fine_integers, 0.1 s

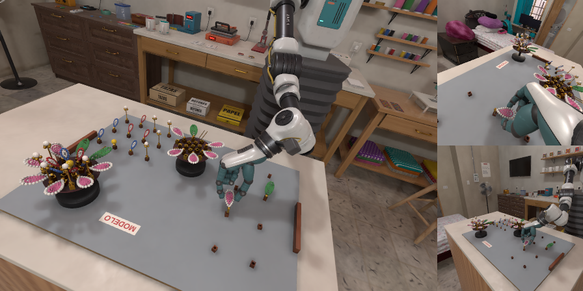R 647 -288 51, 38 -2 -93, -3 -100 1, 13, tips 15 27 124, 16 65 126, 6 44 71, -10 40 63, -22 39 57. Base. Camera 1015 -361 475, -80 5 -60, -7 98 16
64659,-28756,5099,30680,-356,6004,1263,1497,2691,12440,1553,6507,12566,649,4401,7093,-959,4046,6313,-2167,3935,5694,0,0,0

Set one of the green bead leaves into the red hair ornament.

64563,-28799,6991,30752,-230,5865,0,1596,3091,12340,1577,6256,12511,643,4395,7074,-966,4054,6303,-2134,3933,5768,-4,4,1
